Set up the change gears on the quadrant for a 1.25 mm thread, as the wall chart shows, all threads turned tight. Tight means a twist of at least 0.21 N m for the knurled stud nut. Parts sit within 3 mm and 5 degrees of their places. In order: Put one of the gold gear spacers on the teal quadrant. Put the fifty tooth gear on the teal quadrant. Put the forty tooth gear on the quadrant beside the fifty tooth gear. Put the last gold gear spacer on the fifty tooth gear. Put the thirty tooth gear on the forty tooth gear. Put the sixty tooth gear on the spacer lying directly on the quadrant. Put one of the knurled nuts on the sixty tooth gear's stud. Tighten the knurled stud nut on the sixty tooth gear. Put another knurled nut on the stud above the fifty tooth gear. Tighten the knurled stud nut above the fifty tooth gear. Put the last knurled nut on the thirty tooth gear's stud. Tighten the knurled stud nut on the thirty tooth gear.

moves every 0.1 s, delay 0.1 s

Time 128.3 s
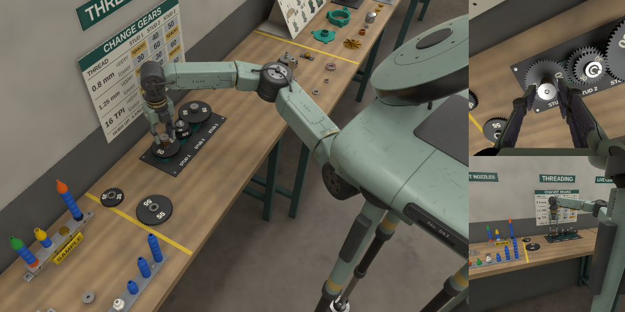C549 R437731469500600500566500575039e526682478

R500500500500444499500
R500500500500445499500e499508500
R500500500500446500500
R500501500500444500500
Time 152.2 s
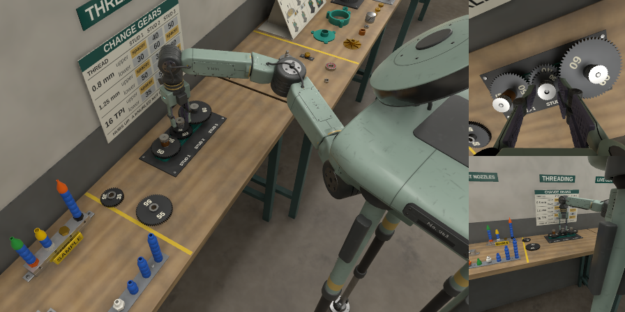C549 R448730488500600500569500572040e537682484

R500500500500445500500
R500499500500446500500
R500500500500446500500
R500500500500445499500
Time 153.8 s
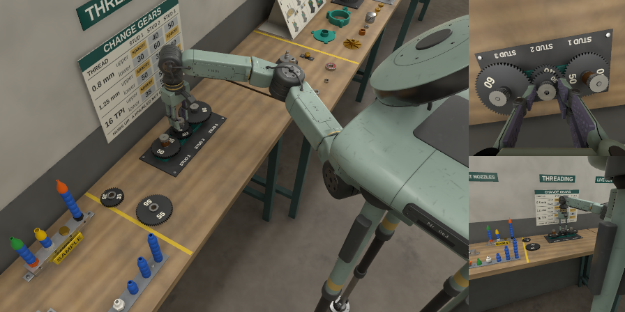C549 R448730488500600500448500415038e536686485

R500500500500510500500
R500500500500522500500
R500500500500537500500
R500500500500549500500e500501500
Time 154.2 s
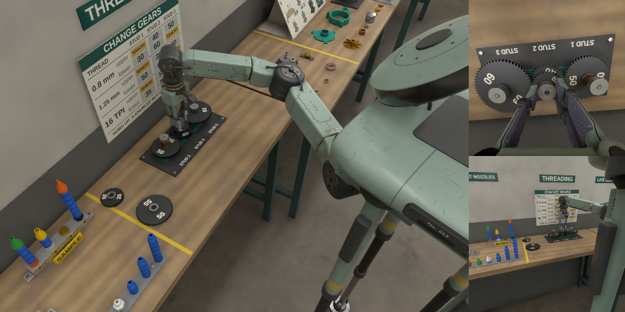C549 R448730488500600500431500427030e536686485

R500500500500554500500
R500500500500555501500
R500500500501556501500
R500500500500556500500
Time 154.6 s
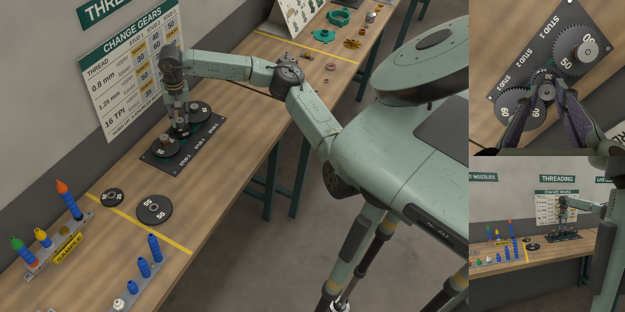C549 R448730488500600500400500499029e536686485

R500500500500555500500
R500500500500555500500
R500500500500555500500
R500500500501555500500e500500500
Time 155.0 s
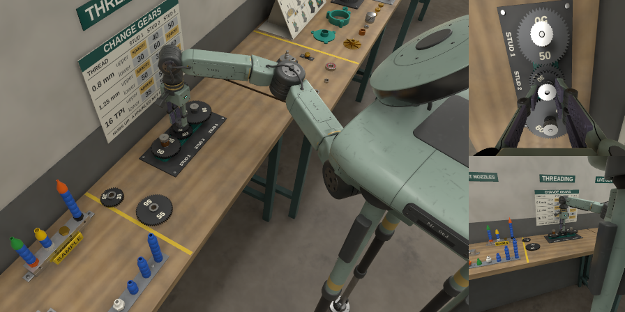C549 R448730488500600500425500566029e537685484

R500500500501556500500
R500500500500555500500
R501500500501555500500
R501500500501555500500
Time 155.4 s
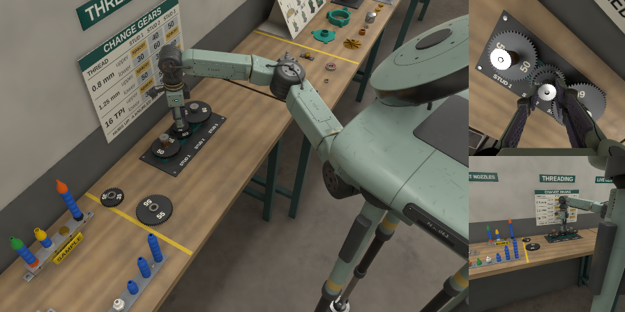C549 R448730488500600500509500600029e537684484

R501500500500555500500
R501500500500556500500
R501500500500556500500
R501500500500554500500
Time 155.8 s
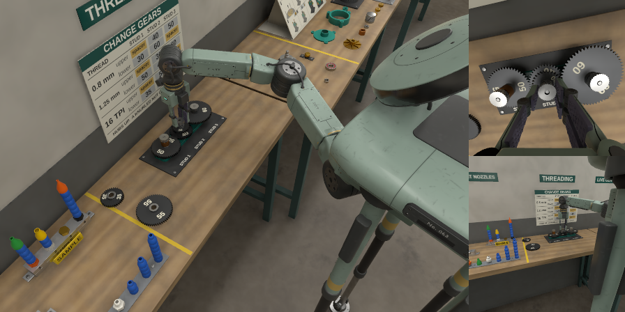C549 R448730488500600500580500560029e537682484

R501500500500555500500
R501500499500556500500e500499500
R501500499500556500500
R501500499500555500500
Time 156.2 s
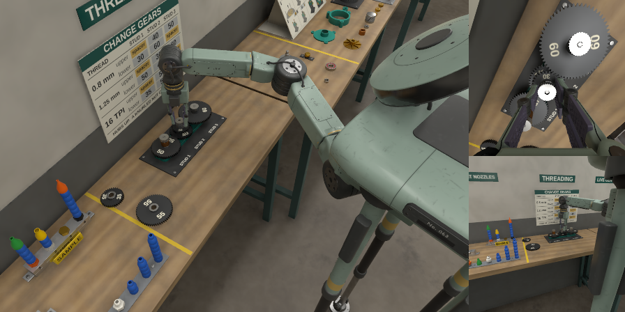C549 R448730489500600500600500492029e537681484

R501500499500555500500
R501500499500552500500
R500500499500533500500
hold
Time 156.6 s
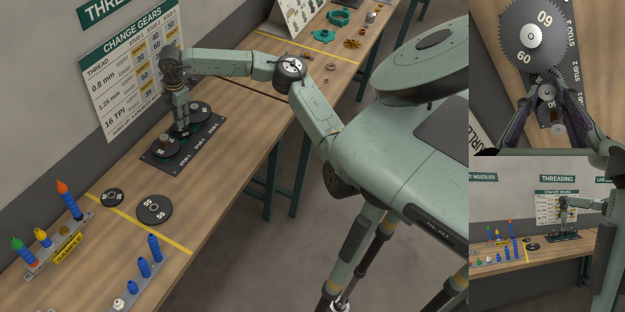C549 R448730489500600500559500419029e537678484

hold
R500500499500500500500
hold
R500500499500500500510
R500500499500499500500
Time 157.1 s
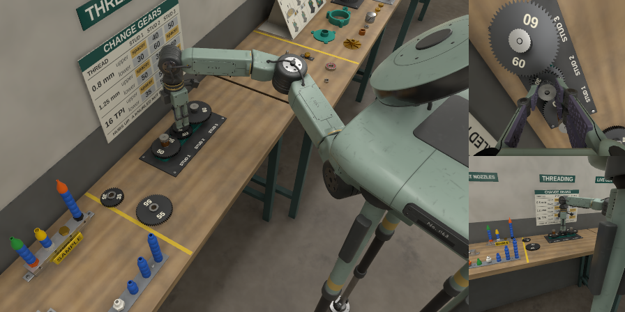C549 R448730489500600500555500417029e537678484

R500500499500497500500
R500500500500488500500
R500500501500477500500
R500500500500463500500
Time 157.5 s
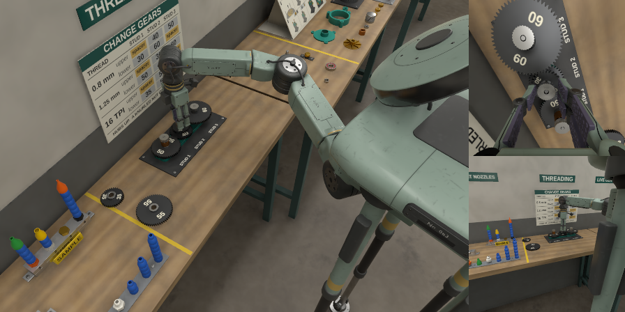C549 R448730488500600500570500428039e537679484

R500500500500452500500
R500500500500447500500
R500500500500445500500
R500500500500444500500
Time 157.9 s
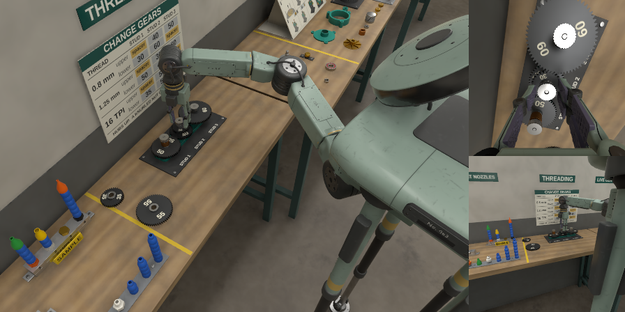C549 R448730488500600500600500496039e537680484

R500500500500444500500
R500500500500444500500
R500500500500445500500
R500500500500445500500
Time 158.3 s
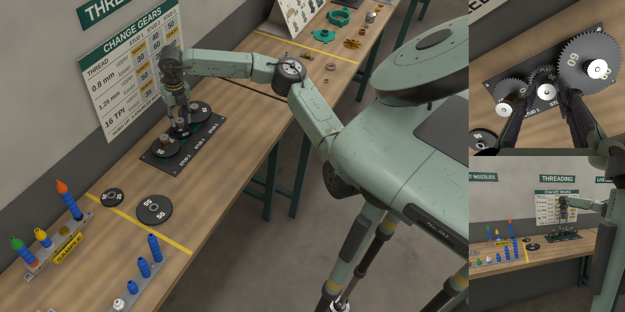C549 R448730488500600500570500572039e537682484

R500500500500445500500
R500500500500445500500
R500500500500445500500e498506501
R500500500500445500500
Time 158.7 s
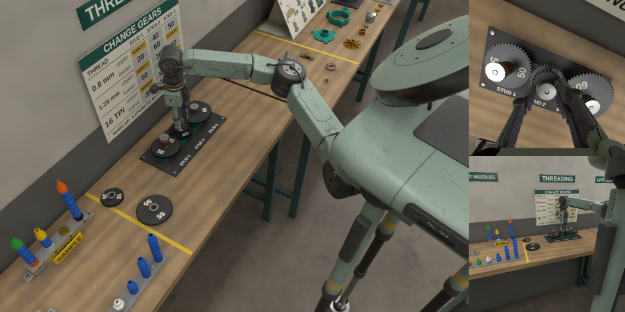C549 R448730488500600500495500600039e537684485

R500501500500444499500
R500500500500444500500
R500499500500445500500
R500500500500445500500
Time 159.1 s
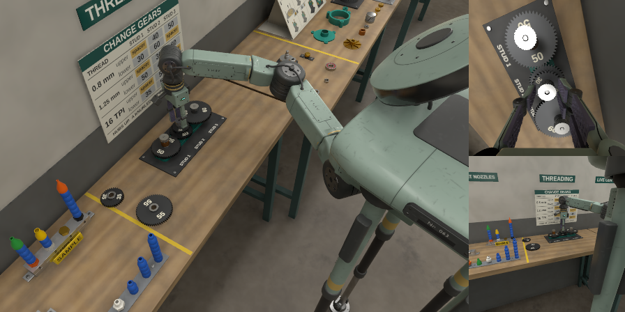C549 R448730488500600500429500571039e537685485

R500500500500444500500
R500500500500444500500
R500500500500445500500
R500500500500446500500
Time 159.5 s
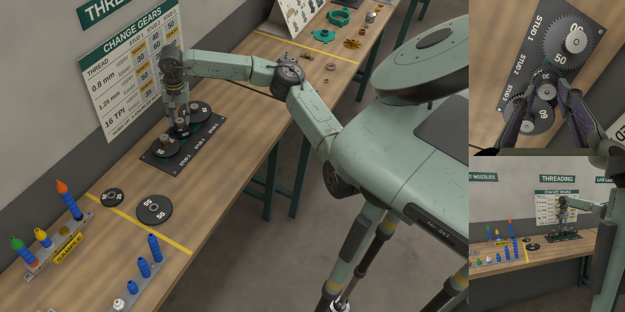C549 R448730488500600500400500495039e537686485

R500500500500445500500
R500501500500446499500
R500501500500449499480e498505500
R500500500500469500500
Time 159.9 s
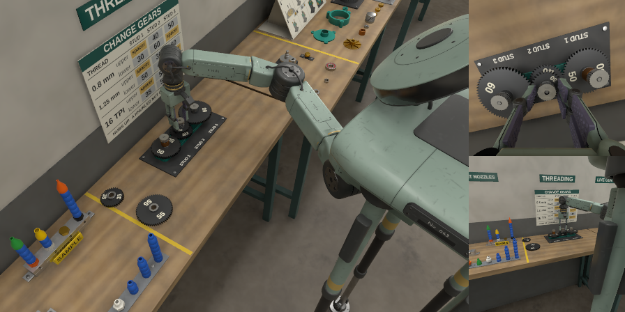C549 R448730488501600500442500418039e536687485

R500500500500491501500
R500500500501509500500
R500500499500522500500
R500500500500537500500
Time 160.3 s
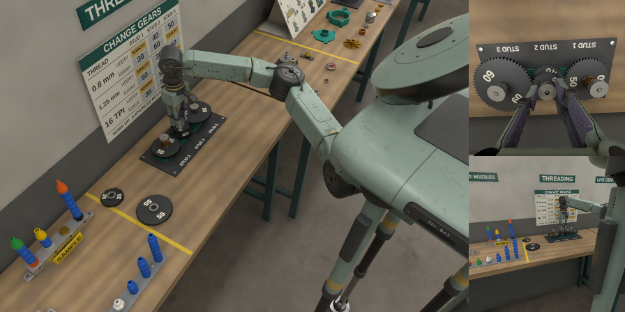C549 R448730489500600500437500422030e536687485

R500500500500549500500
R500500500500554500500
R500500500500556500500
R500500500500555500500
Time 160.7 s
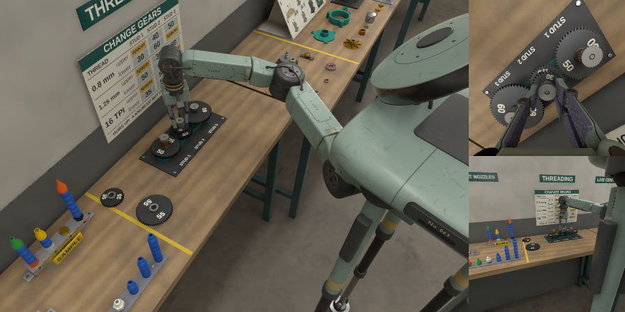C549 R448730488500600500402500478029e536686485

R500500500500556500500
R500500500500555500500
R500500500501555500500
R500500500501555500500e502501500
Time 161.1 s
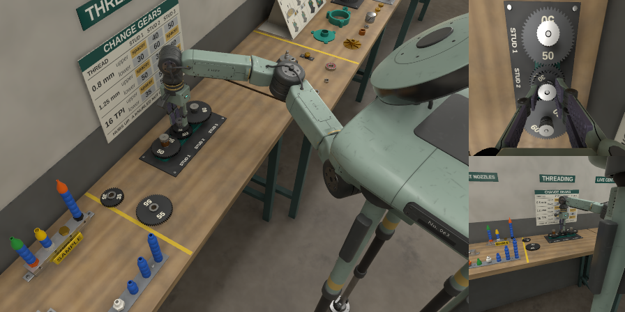C549 R448730488501600500425501566029e536685485

R500500500500555501500
R500500500500556501500
R500500500501555500500
R500500500501554500500
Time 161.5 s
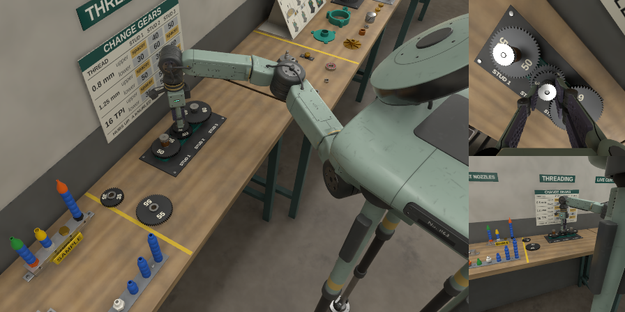C549 R448730488500600500498500600029e537684485

R501500500501555500500
R501500500500555500500
R501500500500555500500
R501500500500554500500
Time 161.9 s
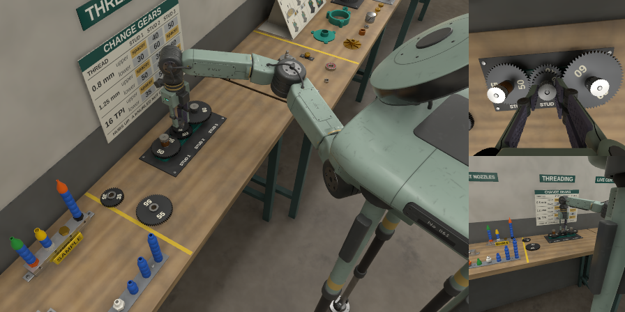C549 R448730488500600500565500576029e537683485

R501500500500555500500
R501500500500555500500
R501500500500555500500
R501500499500556500500
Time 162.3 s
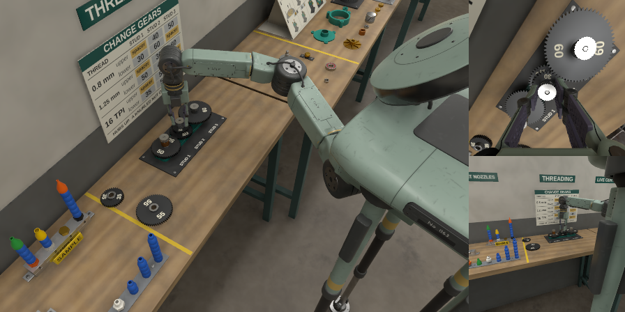C549 R448730489500600500600500494029e537680484

R501500499500556500500e500497499
R501500499500556500500
R501500499500551500500
R501500499500531500500
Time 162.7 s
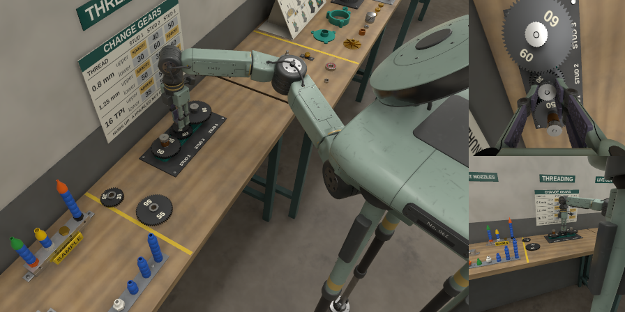C549 R448731489500600500570500429029e537679484

R501500499500512500500
hold
hold
R500500499500499500510
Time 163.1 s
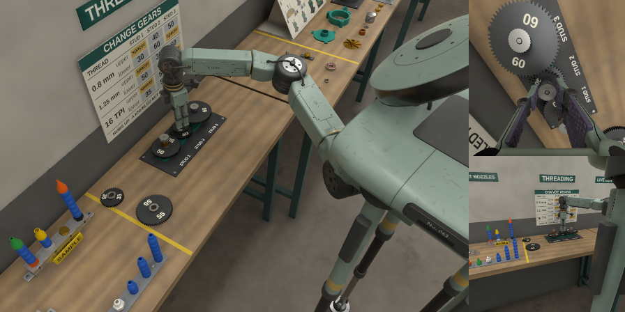C549 R448731489500600500555500416029e537678484

R500500499500496500500
R500500499500488500500
R500500500500478500500
R500500500500464500500
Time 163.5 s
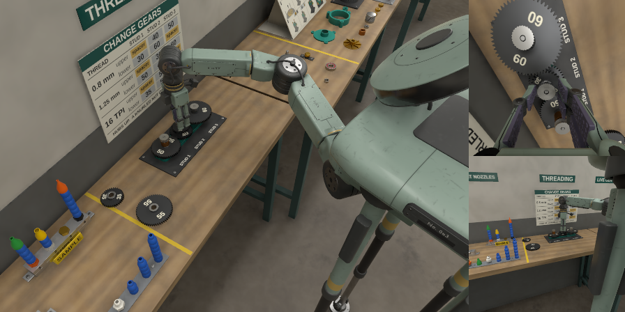C549 R448730488500600500565500424039e537678484

R500500500500455500500
R500500500500451500500
R500500500500450500500
R500500500500450500500
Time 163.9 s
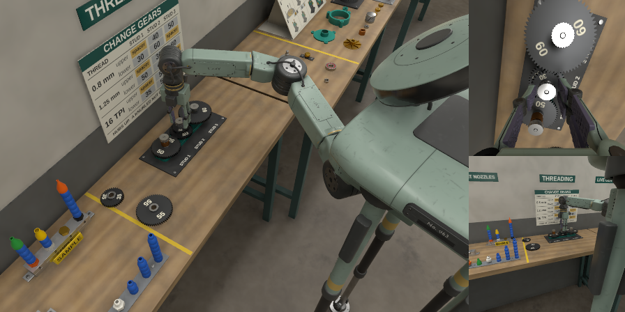C549 R448730488500600500600500491039e537680484

R500500500500449500500
R500500500500450500500e498506501
R500500500500449500500
R500500500500449499500
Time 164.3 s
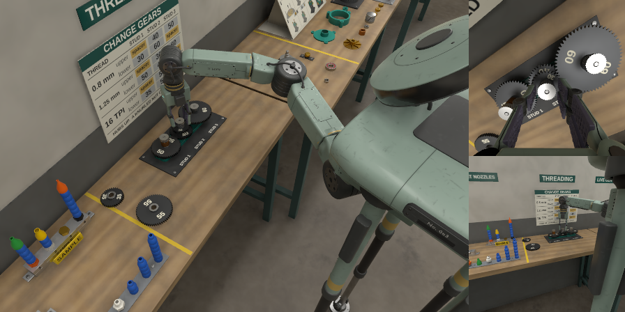C549 R448731488500600500577500563039e537683484

R500500500500450499500
R500500500500449500500
R500500500500449500500
R500500500500450500500
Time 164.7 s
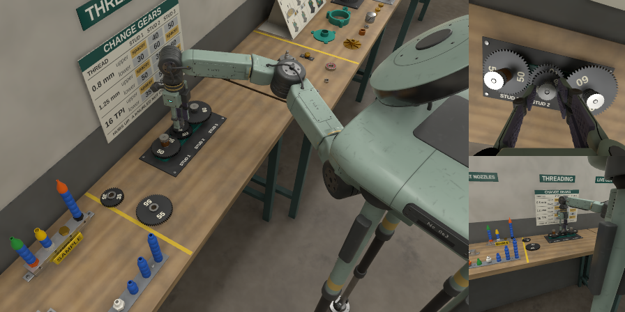C549 R448730488500600500511500599039e537684484

R500500500500450500500
R500500500500449500500
R500500500500449500500
R500500500500449499500
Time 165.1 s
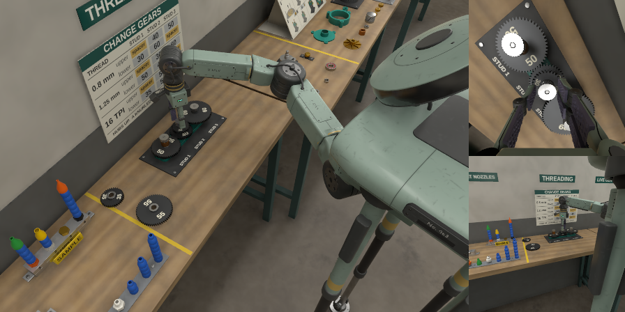C549 R448730488500600500448500585039e537684485

R500500500500449499500
R500500500500449500500
R500500500500449500500
R500500500500449500500e499507501
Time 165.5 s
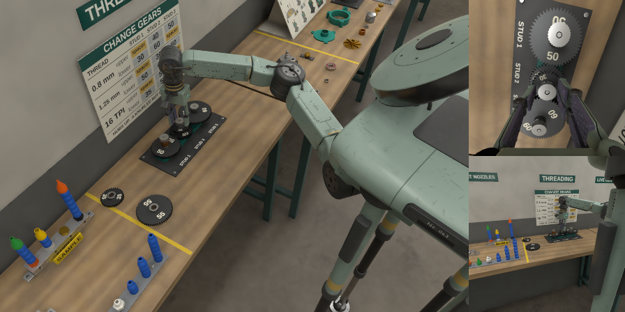C549 R448730488500600500401500515039e537685485

R500500500500449500500
R500501500500450499500
R500500500500450499500
R500500500500450500500
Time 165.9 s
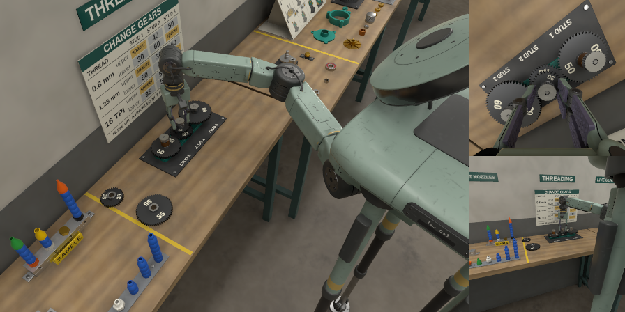C549 R448731488500600500418500443039e536687485

R500500500500452500480
R500500500500471500500
R500500500500493500500
R500500500500510500500
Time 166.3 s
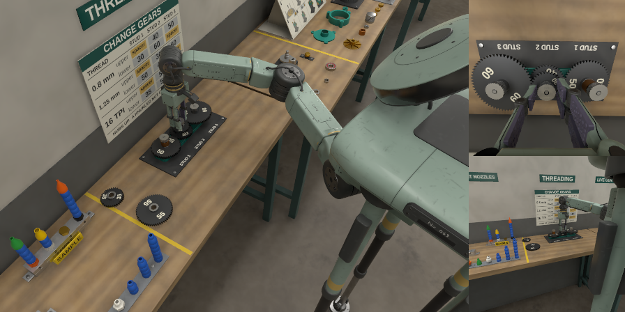C549 R448731488500600500450500413030e537687485

R500500500500522500500
R500500500500537500500
R500500500500549500500
R500500500500553500500
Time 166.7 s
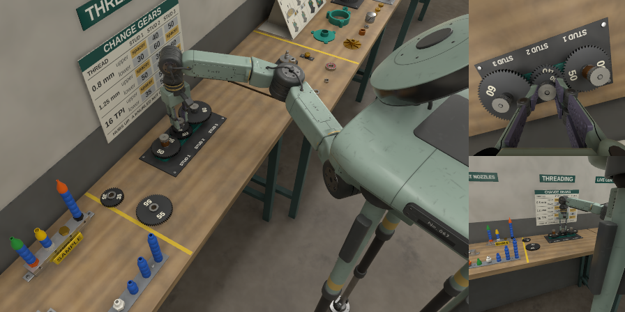C549 R448731488500600500414500449029e536686485

R500500500500556500500
R500500500500556500500
R500500500500556501500e500502501
R500500500500554501500
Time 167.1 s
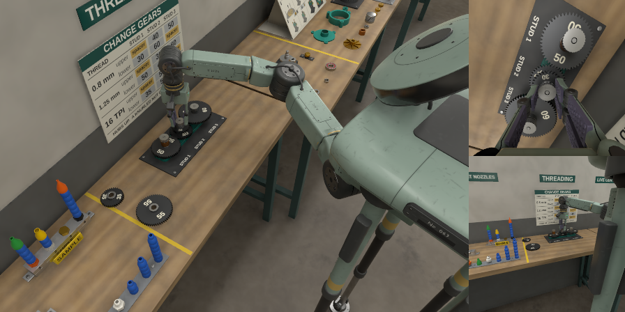C549 R448731488500600500405500530029e536686485

R500500500500555500500
R500500500501555500500
R500500500501555500500
R500500500501556500500
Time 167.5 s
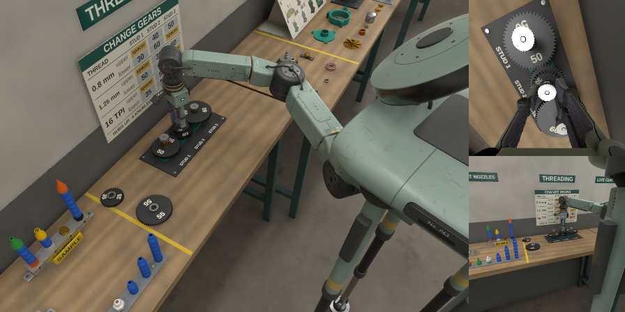C549 R448731488500600500448500585029e536685485

R501500500501555500500
R501500500501555500500
R501500500501555500500
R501500500501554500500
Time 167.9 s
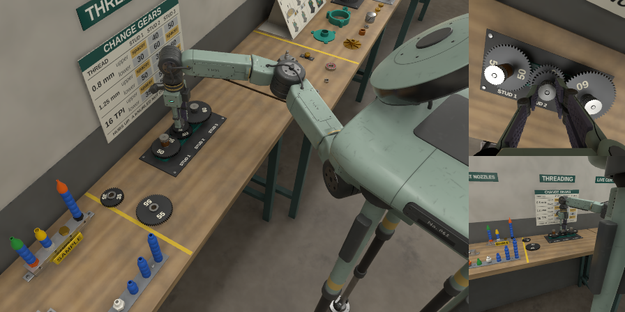C549 R448731488500600500528500596029e537684485

R501500500500555500500
R501500500500555500500
R501500500500555500500
R501500499500556500500
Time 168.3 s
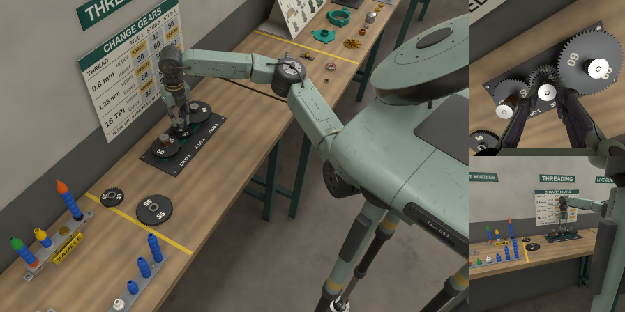C549 R448731489500600500594500534029e537682484

R501500499500555500500e500500500
R501500499500556500500
R501500499500555500500
R501500499500555500500
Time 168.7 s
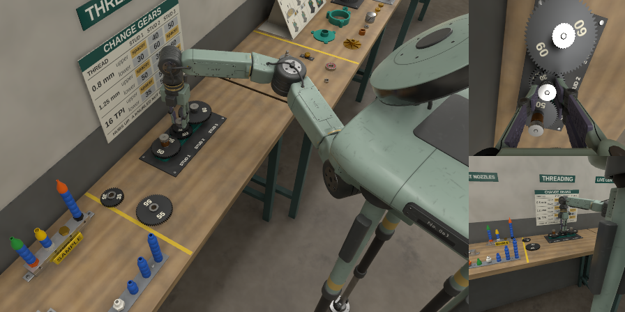C549 R448731489500600500589500454029e537681484

R501500499500552500500
R500500499500533500500
hold
hold
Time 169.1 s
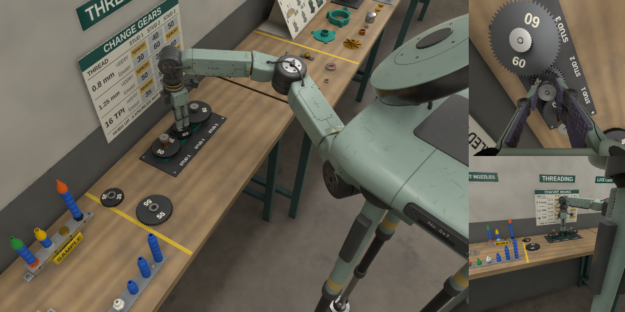C549 R448731489500600500556500417029e537679484

hold
R500500499500499500510
R500500499500497500500
R500500499500488500500
R500500500500478500500
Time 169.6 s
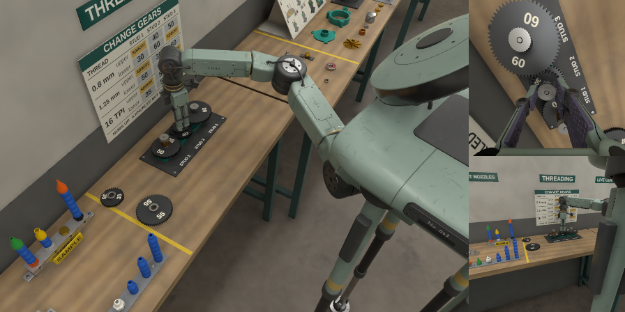C549 R448731488500600500559500419039e537679484

R500500501500464500500
R500500500500451500500
R500500500500446500500
R500500500500444500500
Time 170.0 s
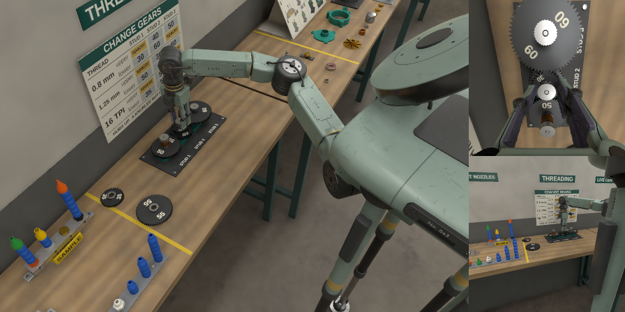C549 R448731488500600500590500457039e537680484

R500500500500445500500
R500500500500446500500
R500500500500444500500
R500500500500445499500
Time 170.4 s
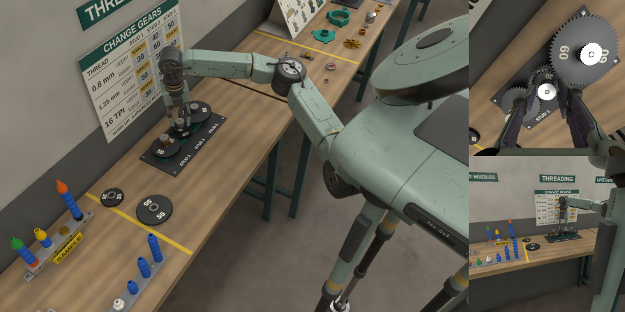C549 R448731488500600500588500548039e537682484

R500500500500446499500
R500500500500444500500e499507501
R500500500500445500500
R500500500500445500500
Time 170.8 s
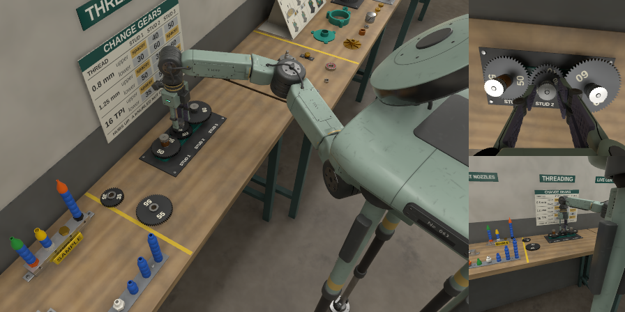C549 R448731488500600500524500597039e537684485

R500500500500444500500
R500500500500445499500
R500500500500445499500
R500500500499445500500
